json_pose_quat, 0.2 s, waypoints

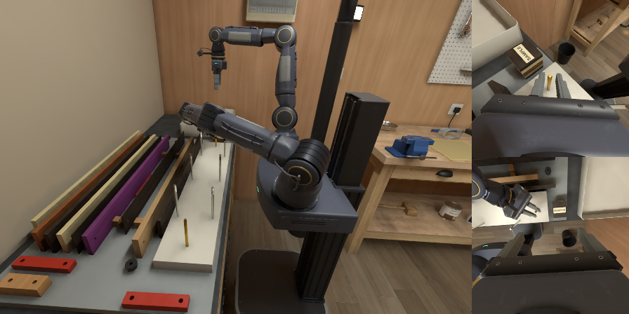R 388 -407 371, 0 0 -100, 0 -100 0, 110. L 385 -339 134, -54 -53 -65, -69 72 0, 22. Base. Camera 264 777 590, 1 -88 -47, -100 -3 4
{"right": {"position": [0.388, -0.407, 0.371], "rotation": [0.001, -1.000, 0.000, 0.001], "gripper": 0.110}, "left": {"position": [0.385, -0.339, 0.134], "rotation": [0.385, 0.340, -0.843, 0.157], "gripper": 0.022}, "base": [0.000, 0.000, 0.000]}

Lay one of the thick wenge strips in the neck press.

{"right": {"position": [0.394, -0.406, 0.369], "rotation": [0.001, -1.000, 0.004, 0.001]}, "left": {"position": [0.385, -0.339, 0.140], "rotation": [0.385, 0.340, -0.843, 0.158]}}
